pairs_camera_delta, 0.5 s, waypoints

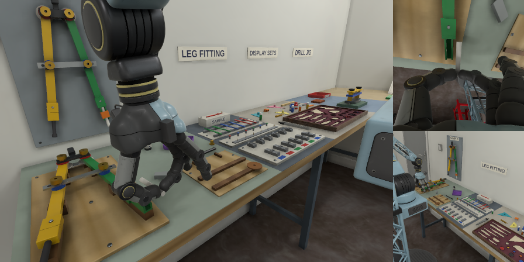R -66 113 380, 11 91 39, 68 -35 64, 2, tips 0 -15 158, 30 96 176, 0 10 160, -30 95 176. Camera 297, -4 -95 -33

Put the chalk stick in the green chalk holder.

position x=-6 y=+10 z=-8 rotation rx=+0.2 ry=+0.7 rz=+0.3 grip=-1 thumb thumb_x=+0 thumb_y=+4 thumb_z=-3 index index_x=+0 index_y=-1 index_z=+1 middle middle_x=+0 middle_y=-8 middle_z=-4 ring ring_x=+0 ring_y=+0 ring_z=+0
